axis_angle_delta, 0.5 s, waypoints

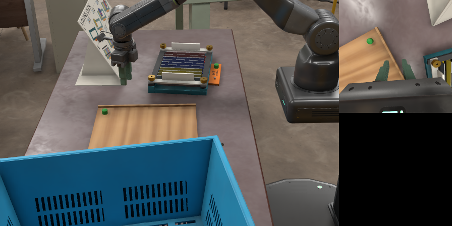R 706 -58 112, -1 -1 -100, -34 -94 1, 32. Base. Camera 516 1531 951, 2 -85 -53, -100 -1 -2

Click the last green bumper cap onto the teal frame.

position: 7.0 5.7 -3.2; rotation: 0.14 -0.11 -0.98 2.3
base: 0.0 0.0 0.0
